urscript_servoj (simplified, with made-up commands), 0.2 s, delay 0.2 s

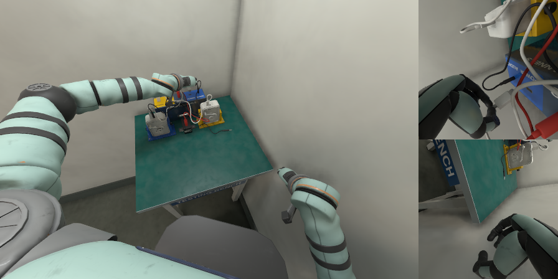R joints 2 15 -24 139 29 -118 20, 357 -196 869, 18 -49 -85, 83 54 -14, 12, tips 15 22 90, 15 57 92, 5 37 62. L joints 72 61 -77 84 20 -26 17, 696 266 976, 79 38 -48, -44 90 -1, 0, tips 15 -31 91, 16 -43 92, 5 -38 53. Torso joints 263. Base. Head 14 49. Camera 121 19 1380, 56 16 -81, 24 -97 -2
right: servoj([0.0384, 0.2613, -0.4152, 2.4295, 0.5144, -2.0512, 0.3484])
right: rq_move(217)
right: set_thumb([0.015, 0.022, 0.090])
right: set_index([0.015, 0.057, 0.092])
right: set_middle([0.005, 0.037, 0.062])
left: servoj([1.2516, 1.0658, -1.3522, 1.4696, 0.3420, -0.4531, 0.2978])
left: rq_move(255)
left: set_thumb([0.015, -0.031, 0.091])
left: set_index([0.016, -0.043, 0.092])
left: set_middle([0.005, -0.038, 0.053])
set_torso([0.263])
set_base([0.000, 0.000, 0.0000])
set_head([0.2388, 0.8498])

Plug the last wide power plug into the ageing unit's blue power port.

right: rq_move(216)
right: set_index([0.015, 0.056, 0.092])
right: set_middle([0.005, 0.037, 0.063])
left: servoj([1.1347, 1.0119, -1.2301, 1.4726, 0.1611, -0.5641, 0.3620])
left: set_thumb([0.015, -0.041, 0.086])
left: set_index([0.018, -0.034, 0.086])
left: set_middle([0.005, -0.038, 0.052])
set_base([0.000, 0.000, -0.0002])
